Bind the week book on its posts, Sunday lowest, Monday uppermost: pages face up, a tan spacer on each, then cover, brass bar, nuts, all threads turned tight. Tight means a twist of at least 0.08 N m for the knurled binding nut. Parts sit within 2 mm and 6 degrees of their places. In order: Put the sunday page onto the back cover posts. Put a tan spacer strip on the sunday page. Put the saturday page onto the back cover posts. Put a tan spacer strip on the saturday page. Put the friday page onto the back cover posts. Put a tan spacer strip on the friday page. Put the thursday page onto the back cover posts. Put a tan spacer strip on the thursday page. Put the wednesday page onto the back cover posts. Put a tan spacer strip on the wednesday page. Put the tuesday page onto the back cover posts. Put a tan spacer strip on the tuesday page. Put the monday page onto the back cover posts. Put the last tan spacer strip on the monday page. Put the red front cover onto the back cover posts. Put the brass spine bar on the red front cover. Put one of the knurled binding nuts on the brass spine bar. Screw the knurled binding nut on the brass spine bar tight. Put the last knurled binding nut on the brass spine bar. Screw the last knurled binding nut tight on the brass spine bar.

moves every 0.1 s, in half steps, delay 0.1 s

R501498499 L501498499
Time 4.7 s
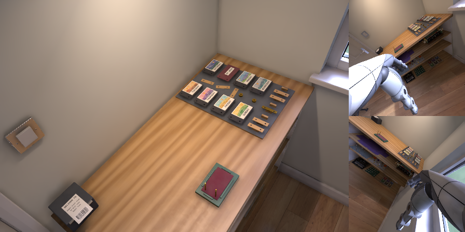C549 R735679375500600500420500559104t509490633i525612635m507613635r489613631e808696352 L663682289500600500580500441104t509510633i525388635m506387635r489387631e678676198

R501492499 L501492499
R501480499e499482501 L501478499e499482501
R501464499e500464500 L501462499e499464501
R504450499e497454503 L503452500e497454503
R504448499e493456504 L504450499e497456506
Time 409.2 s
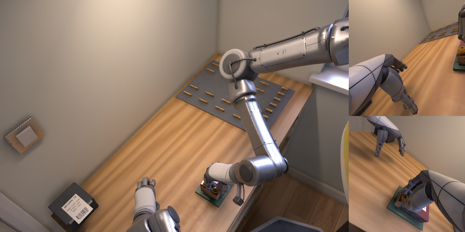C549 R520719360500600499426500568009t517538634i526565635m506563635r489545563e546644427 L466722354506594533524531408104t509510633i525388635m506387635r489387631e516660244

R501498499503516500500t501520492
Rt501519493r500501498
Rt501518493i497490496
R503498500499500501500t501514496i498493498m500492497
R503498500499494501500t500505498i499498499m500497499
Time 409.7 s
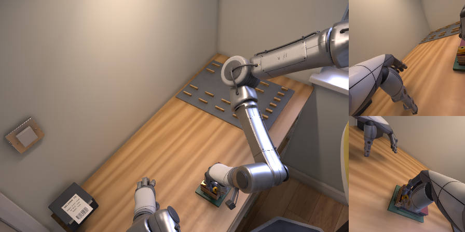C549 R520719360500600500431500573009t517538634i526564635m506564635r489546561e546646425 L466722354506594533524531408104t509510633i525388635m506387635r489387631e516660244

R503496500500488500500t500500499i501500500m500501500r500499501
R503492500500476500500t500500499i500501500
R503486500500464500500t500499500i500501500
R503488503500448500500i500501500m500500499e481444532
R503496503500436500500t500498500i500503500m500502499e481434538
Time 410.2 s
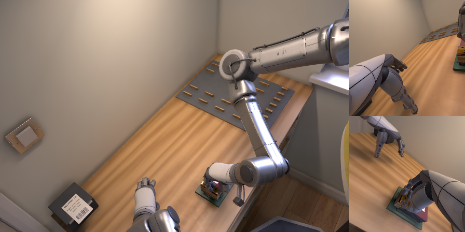C549 R520717360499600501410499544014t516536634i526566635m506566635r489545561e543638430 L466722354506594533524531408104t509510633i525388635m506387635r489387631e516660244

R503506503499442499500t499497500m500504500
R504512502499456499500
R503508503500476500500t500497500i500501500r500499504
Rm501502500r500499506
hold
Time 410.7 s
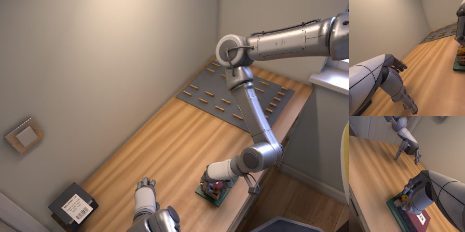C549 R520719360499600501402499518020t516532634i526569635m506569635r489544565e542631435 L466722354506594533524531408104t509510633i525388635m506387635r489387631e516660244

hold
R499502501t500502501i499497501m500497501r500500505
R498502504497502500500t500503501i499496501m500496501
Rt501503501i499495500m500496501r500500503
R503502503499502499500t501505500i500495499m500495500
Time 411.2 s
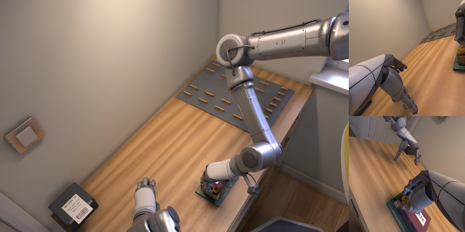C549 R519719360499600500402499519016t516534635i525565636m507566636r489544571e542631435 L466722354506594533524531408104t509510633i525388635m506387635r489387631e516660244

Rt500505499m500498499
R501502501500504500500t501515494i499492497m500494496r500500497e496498496
R501502501500504500500t503525490i497487495m499490494
R501500501500506500500t503525490r500500497
R501500501500508500500t502526490i497487495m499490496r500500497
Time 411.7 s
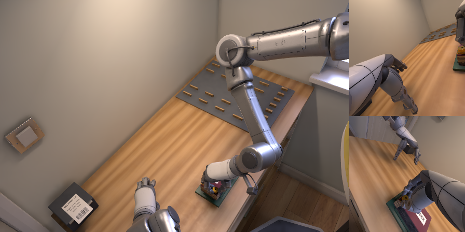C549 R519719360500600500402500522009t516537634i525563635m506563634r489544568e542631434 L466722354506594533524531408104t509510633i525388635m506387635r489387631e516660244

R503500503500512500500t503530486i497484493m499487494r500500497
R503500503500536500500t503530486r500500497e506528483
R503500500499562499500t503529487m500488494r500500497
R501500499500574500500t502528488m501491495r500501497e515564461
R501500499501570499500t502527489i497484494m501492496r500501497
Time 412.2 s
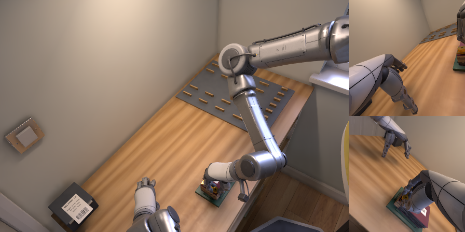C549 R520719360500600499419500558008t516538633i526563635m506562634r489544564e545641429 L466722354506594533524531408104t509510633i525388635m506387635r489387631e516660244

R503500500503544500500t502526490i497486495
R501500501501516501500t501524490i497489496m499489495r500501498
Rt501523491i497490496
Rt501522491i498491496m499490495r499501499
Rt501517494i499493497m500492497
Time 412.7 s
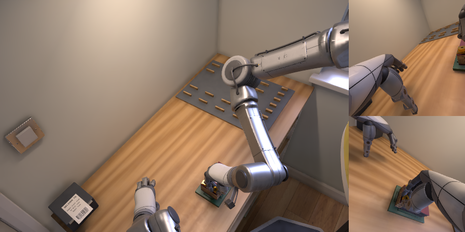C549 R519719360500600500431500573008t516538633i526561634m506564634r489546561e546647426 L466722354506594533524531408104t509510633i525388635m506387635r489387631e516660244

R503498503500494500500t500506498i499498499m500497499r500500501
R503496503500486500500t500499500i499501500m501500500
R501492501500476500500m500501500r501499500e488470514
R501486501500466500500i500501500m500501500e484458521
R504488502500456500500t500500499m500501500e485454528
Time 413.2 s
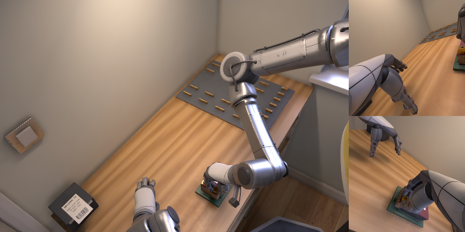C549 R519718360500600500420500560013t516535634i526563635m506565635r490545561e544641428 L466722354506594533524531408104t509510633i525388635m506387635r489387631e516660244

R504496502500448500500t500498500i500503500m500503500e488452531
R503504503499450499500t499497500i500504500m500504500
R503510500497460500500t499496500m500503500
R503508500499476501500t500498500i500502500m500501500r500500501
R503504500i500502500r500500503e496490504
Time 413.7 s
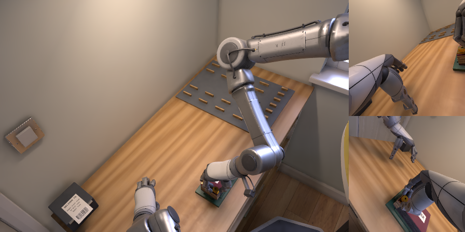C549 R520719361499600500403499526020t515531634i526567635m506568634r490545561e543633434 L466722354506594533524531408104t509510633i525388635m506387635r489387631e516660244

hold
Rt500501500m501502501
Rt500500501i500500501r500499508
R506504500t501504501i500497501m501498502
R506506500497500497500i500496500m500498501
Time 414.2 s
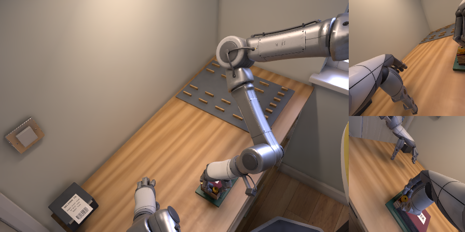C549 R519719361499600500403499526020t515532634i526568636m507567635r490544570e542632434 L466722354506594533524531408104t509510633i525388635m506387635r489387631e516660244

Rt501505500i500494500m500496501
R506506500500502497500t500501500i500495500m500495500
Rm500494500
R506508500t501515496i499495498m499494497r500500499
R506504500499504499500t503527490i497488494m499494495r500500497
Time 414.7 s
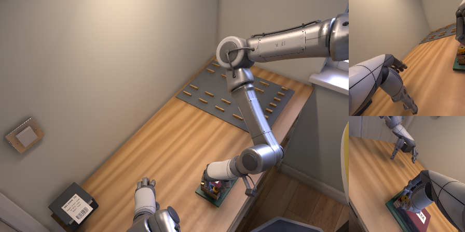C549 R519719361499600501404499526011t516535635i526563636m507562635r490544571e542632434 L466722354506594533524531408104t509510633i525388635m506387635r489387631e516660244

R506504500499510499500t503530488i497487494m499492495
R503502500499532499500t502525490m500492496r500500497
R501502501499558499500t502527489i497485494m500490496r500500497e512546472
R501502501499570499500t502527488r500500497
R501502499500568500500t502527489r500500497e517556462
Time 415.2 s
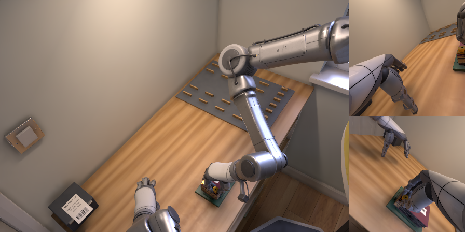C549 R520719361500600499419501559009t516538634i526562635m507563634r490544566e545642429 L466722354506594533524531408104t509510633i525388635m506387635r489387631e516660244

R503502500501542499500t502526489i497487495m499491496r500501497
R503500503501516499500t502524490i497489495r500501497
R504500504t501523491i497490496r500501497
Rt501523491r499501498
Rt501517494i498493498m500492497
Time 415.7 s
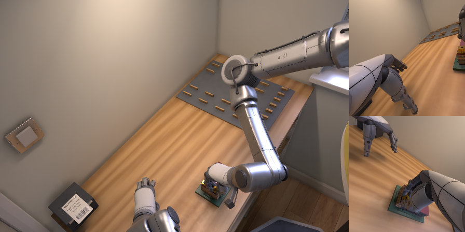C549 R520719360501600500431501573008t517538634i526561634m506565635r489546561e546646426 L466722354506594533524531408104t509510633i525388635m506387635r489387631e516660244

Rt500506498i499498499m500497499r500500501
R504498504t500499500i500500499m500501500
Ri500501500
R503496503i500501500m500501500
R504490502t500501500i500501500m500501500
R504484502t500499499i500502499m500503500
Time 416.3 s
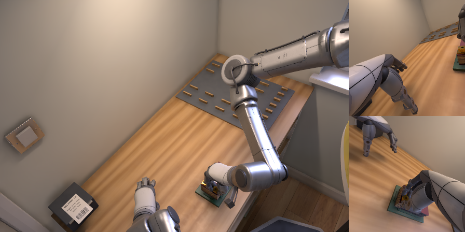C549 R520719361501600500431501573013t516535634i526564635m506566635r489545562e546646426 L466722354506594533524531408104t509510633i525388635m506387635r489387631e516660244

R504476502t499495499i499506500m500505500r500499503
R506466503i499507500r500499505
R511452509t499496500i499505501r500499506
R521440516t500499501i500502501r500499505e495474524
R536432526r500499504e498468532
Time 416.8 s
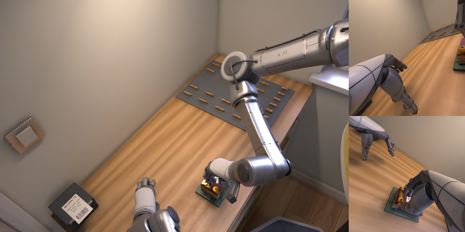C549 R521710362501600500432501573025t515530633i525571635m506571635r489544568e546642430 L466722354506594533524531408104t509510633i525388635m506387635r489387631e516660244

R547430535e488446536
R547436535e472424529
R542444529e468418519
R533456524e477434514
R525468518e484450509
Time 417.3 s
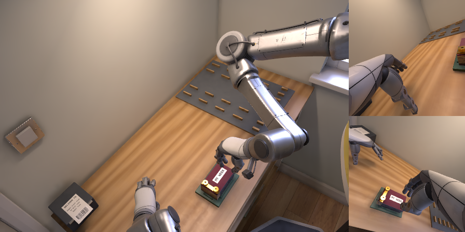C549 R532693370500600499431500573025t515530634i526571636m506571635r489543571e540626436 L466722354506594533524531408104t509510633i525388635m506387635r489387631e516660244

R515482510e491472505
hold
hold
hold
hold
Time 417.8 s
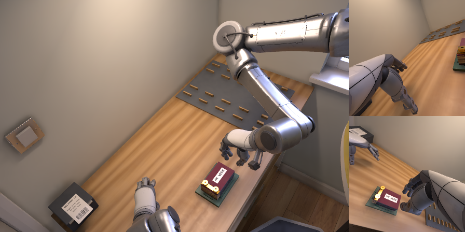C549 R534690372501600500432501573025t515530634i526571636m506571635r489543571e539622437 L466722354506594533524531408104t509510633i525388635m506387635r489387631e516660244

hold
hold
hold
hold
hold
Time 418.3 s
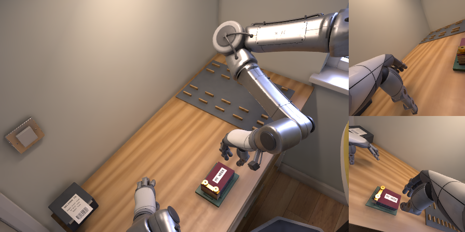C549 R534690372501600500432501573025t515530634i526571636m506571635r489543571e539622437 L466722354506594533524531408104t509510633i525388635m506387635r489387631e516660244

done
